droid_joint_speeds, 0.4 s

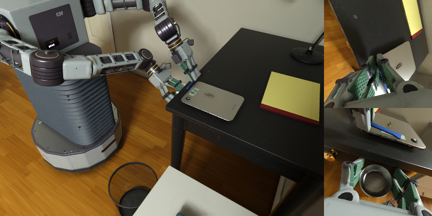R joints 88 3 -104 79 -148 70 -85, 711 130 705, 83 1 -56, 1 -100 -1, 77. L joints 96 41 -95 92 60 -69 145, 754 194 797, 62 7 -78, 78 -6 62, 7. Torso joints 85. Camera 1074 -563 1335, -40 62 -67, 84 55 1

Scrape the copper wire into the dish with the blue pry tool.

[0.00, 0.00, 0.00, 0.00, 0.00, 0.00, 0.00, 0.39, -0.01, -0.37, 0.12, -0.71, 0.33, -0.10, -0.43, 0.93, 0.000]
